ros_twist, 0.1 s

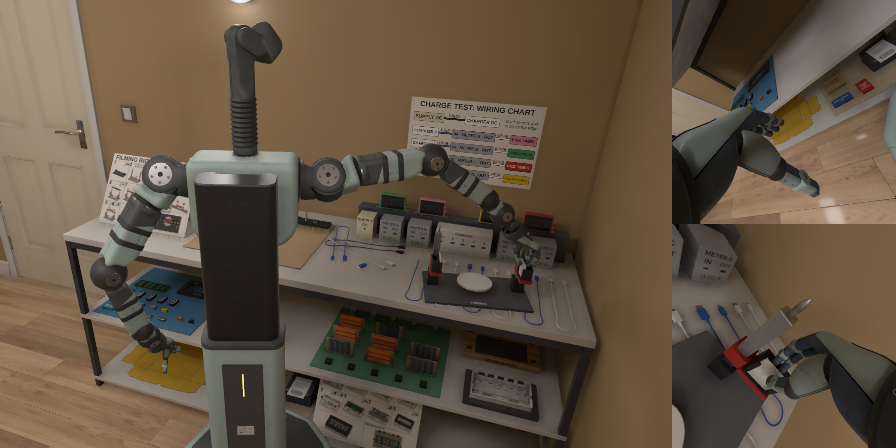R 161 -850 921, 4 -5 -100, -8 -100 5, 13, tips 12 26 104, 20 52 105, 5 51 105, -8 34 53. L 167 303 528, 1 -2 -100, -100 0 -1, 81, tips 13 10 103, 18 -89 104, 3 -90 105, -11 -90 102. Base. Camera -1147 -176 1620, 91 -5 -40, -4 -100 3

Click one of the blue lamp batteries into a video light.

right_twist: {linear: {x: 0.000, y: 0.000, z: 0.000}, angular: {x: 0.00, y: 0.00, z: 0.00}}
right_gripper: {position: 0.014}
right_thumb: {thumb_x: 0.000, thumb_y: 0.000, thumb_z: 0.000}
right_index: {index_x: 0.001, index_y: -0.002, index_z: 0.010}
right_middle: {middle_x: 0.000, middle_y: 0.000, middle_z: 0.000}
right_ring: {ring_x: 0.000, ring_y: 0.000, ring_z: 0.000}
left_twist: {linear: {x: 0.000, y: 0.000, z: 0.000}, angular: {x: 0.00, y: 0.00, z: 0.00}}
left_gripper: {position: 0.081}
left_thumb: {thumb_x: 0.000, thumb_y: 0.000, thumb_z: 0.000}
left_index: {index_x: 0.000, index_y: 0.000, index_z: 0.000}
left_middle: {middle_x: 0.000, middle_y: 0.000, middle_z: 0.000}
left_ring: {ring_x: 0.000, ring_y: 0.000, ring_z: 0.000}
cmd_vel: {linear: {x: 0.000, y: 0.000}, angular: {z: 0.00}}
